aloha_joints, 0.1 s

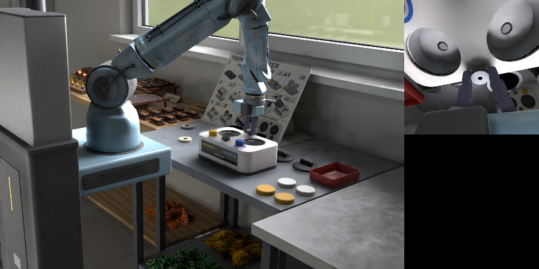R joints 45 50 47 116 -71 48 -150, 507 -94 98, 0 0 -100, 5 100 0, 24. Torso joints 510. Base. Camera -598 -1191 556, 61 74 -29, 78 -63 2
[0.793, 0.876, 0.816, 2.027, -1.239, 0.834, -2.615, 0.33, 0.510, 0.000, 0.000, 0.000]

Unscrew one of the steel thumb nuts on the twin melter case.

[0.821, 0.900, 0.861, 2.024, -1.284, 0.875, -2.677, 0.23, 0.510, 0.000, 0.000, 0.000]
